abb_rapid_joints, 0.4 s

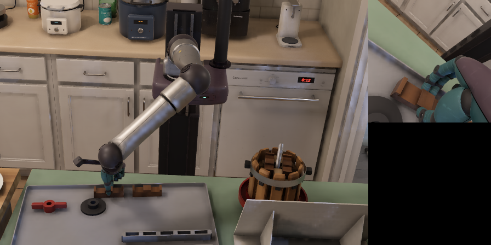R joints -6 83 -52 71 35 80 131, 465 -231 897, 0 0 -100, -99 -10 0, 25, tips 15 26 125, 24 65 125, 6 65 125, -10 40 65, -22 39 59. Torso joints 831. Base. Camera 1898 -14 2005, -86 2 -50, -1 100 5
MoveAbsJ [-6.4,82.6,-52.1,70.6,35.2,79.8,131.1], vmax, fine, tool0;
g_MoveTo 24.6;
Set_thumb [15.0,25.8,124.6];
Set_index [23.7,65.2,125.3];
Set_middle [6.4,65.5,125.1];
Set_ring [-10.1,40.3,65.3];
Set_little [-21.6,39.1,58.7];
Set_torso [830.6];
Set_base [0.0,0.0,0.0];

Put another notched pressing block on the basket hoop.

MoveAbsJ [-6.7,82.7,-52.1,69.7,35.5,80.5,132.5], vmax, fine, tool0;
g_MoveTo 8.5;
Set_thumb [15.9,39.5,120.9];
Set_index [22.7,58.5,124.2];
Set_middle [6.0,59.6,123.1];
Set_ring [-10.0,40.2,60.0];
Set_little [-20.1,40.3,54.5];
